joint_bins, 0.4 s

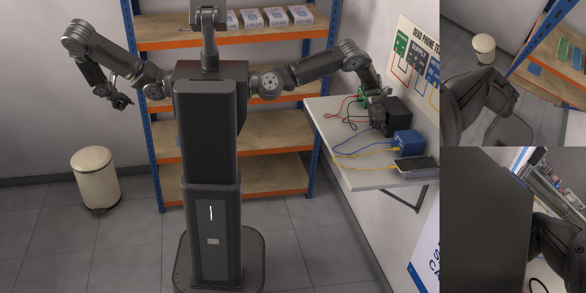R joints -42 116 -22 71 -62 71 -28, 236 -681 27, 1 -8 -100, -99 -11 0, 3, tips 14 28 90, 15 51 92, 6 38 53, -9 36 47, -18 35 43. L joints 14 136 -72 134 31 17 152, 273 395 113, 25 -78 -57, -52 -60 60, 0, tips 18 -37 68, 15 -40 105, 5 -37 63, -8 -33 56, -19 -32 50. Torso joints 713. Base. Camera -1220 -173 1026, 79 10 -60, 9 -99 -4

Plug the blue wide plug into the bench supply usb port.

139 130 116 138 116 118 109 0 128 128 128 128 128 128 128 128 128 128 128 128 128 128 128 128 128 128 128 128 128 128 0 128 128 128 128 128 128 128 128 128 128 128 128 128 128 128 128 128 128 128
